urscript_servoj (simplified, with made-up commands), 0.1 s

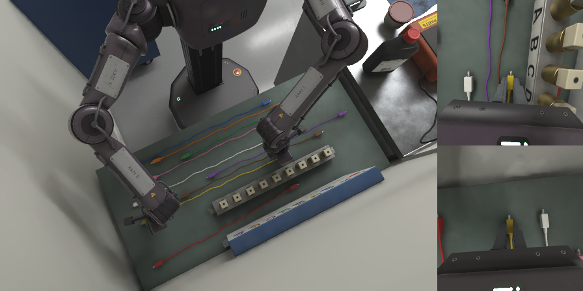R joints 90 50 -123 71 -68 -12 25, 509 -495 15, -1 -42 -91, -100 1 0, 12. L joints 95 -3 -129 76 -64 1 81, 514 39 17, 18 22 -96, 98 -1 18, 12. Torso joints 735. Base. Camera 602 -259 1143, -19 9 -98, 44 90 0
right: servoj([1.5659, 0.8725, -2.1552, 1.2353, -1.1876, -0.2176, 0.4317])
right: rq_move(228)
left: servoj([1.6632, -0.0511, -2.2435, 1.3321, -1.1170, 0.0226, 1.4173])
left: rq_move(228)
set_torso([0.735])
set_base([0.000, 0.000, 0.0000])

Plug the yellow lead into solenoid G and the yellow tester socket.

right: servoj([1.5591, 0.8696, -2.1577, 1.2268, -1.1806, -0.2167, 0.4288])
right: rq_move(255)
left: servoj([1.6612, -0.0552, -2.2456, 1.3262, -1.1166, 0.0202, 1.4182])
left: rq_move(255)
set_base([0.000, 0.000, 0.0006])
